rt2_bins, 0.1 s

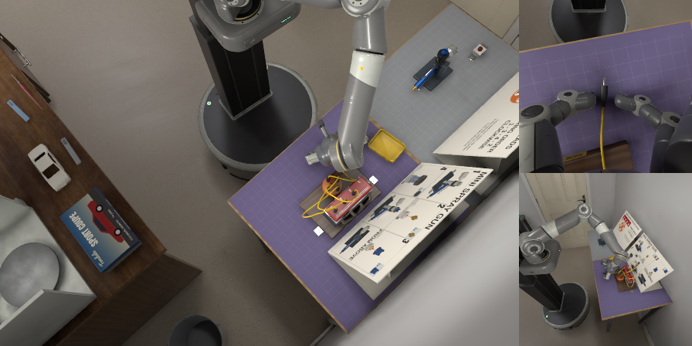R 519 0 10, -41 14 -90, 14 99 8, 26, tips 0 -26 158, 30 125 157, 0 23 160, -30 125 157. Base. Camera 903 -377 1388, -30 10 -95, 56 82 -9

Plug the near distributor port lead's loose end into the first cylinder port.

0 128 128 128 128 128 128 212 128 128 128 128 128 128 128 128 128 128 128 128 128 128 128
